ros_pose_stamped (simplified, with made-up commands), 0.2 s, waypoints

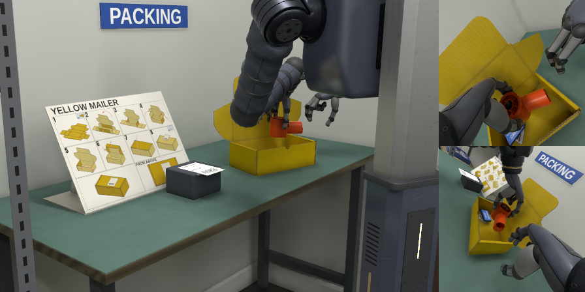R 553 -243 146, 12 25 -96, 39 88 27, 51, tips 16 14 125, 24 80 126, 6 80 126, -10 40 66, -21 39 59. L 551 -76 147, 0 0 -100, -100 -2 0, 53, tips 15 -12 125, 24 -80 126, 7 -80 125, -10 -42 56, -22 -42 51. Base. Camera -951 845 486, 88 -41 -23, -42 -91 0
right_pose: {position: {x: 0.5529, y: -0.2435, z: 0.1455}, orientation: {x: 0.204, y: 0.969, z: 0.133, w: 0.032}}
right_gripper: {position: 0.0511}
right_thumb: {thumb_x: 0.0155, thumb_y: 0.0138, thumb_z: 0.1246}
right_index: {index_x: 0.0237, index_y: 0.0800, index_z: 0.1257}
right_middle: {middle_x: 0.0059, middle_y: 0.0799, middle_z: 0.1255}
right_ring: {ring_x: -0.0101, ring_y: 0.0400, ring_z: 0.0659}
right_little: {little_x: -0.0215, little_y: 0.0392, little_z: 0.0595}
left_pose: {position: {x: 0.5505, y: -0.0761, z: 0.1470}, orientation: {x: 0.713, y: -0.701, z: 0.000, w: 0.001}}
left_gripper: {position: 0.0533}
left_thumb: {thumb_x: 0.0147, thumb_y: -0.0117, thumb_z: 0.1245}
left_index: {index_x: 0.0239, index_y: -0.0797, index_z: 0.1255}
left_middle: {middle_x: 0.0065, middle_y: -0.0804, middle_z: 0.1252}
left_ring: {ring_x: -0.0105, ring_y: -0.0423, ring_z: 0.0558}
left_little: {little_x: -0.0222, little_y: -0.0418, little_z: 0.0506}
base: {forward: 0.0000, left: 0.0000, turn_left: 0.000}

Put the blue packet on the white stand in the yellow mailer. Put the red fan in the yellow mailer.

right_pose: {position: {x: 0.5526, y: -0.2437, z: 0.1456}, orientation: {x: 0.204, y: 0.969, z: 0.133, w: 0.032}}
right_gripper: {position: 0.0513}
right_thumb: {thumb_x: 0.0156, thumb_y: 0.0138, thumb_z: 0.1246}
right_index: {index_x: 0.0237, index_y: 0.0802, index_z: 0.1257}
right_middle: {middle_x: 0.0057, middle_y: 0.0803, middle_z: 0.1255}
right_ring: {ring_x: -0.0102, ring_y: 0.0399, ring_z: 0.0658}
right_little: {little_x: -0.0214, little_y: 0.0395, little_z: 0.0596}
left_pose: {position: {x: 0.5498, y: -0.0759, z: 0.1458}, orientation: {x: 0.713, y: -0.701, z: 0.001, w: 0.001}}
left_gripper: {position: 0.0386}
left_thumb: {thumb_x: 0.0158, thumb_y: -0.0300, thumb_z: 0.1225}
left_index: {index_x: 0.0228, index_y: -0.0693, index_z: 0.1245}
left_middle: {middle_x: 0.0065, middle_y: -0.0710, middle_z: 0.1233}
left_ring: {ring_x: -0.0107, ring_y: -0.0426, ring_z: 0.0556}
left_little: {little_x: -0.0218, little_y: -0.0417, little_z: 0.0505}
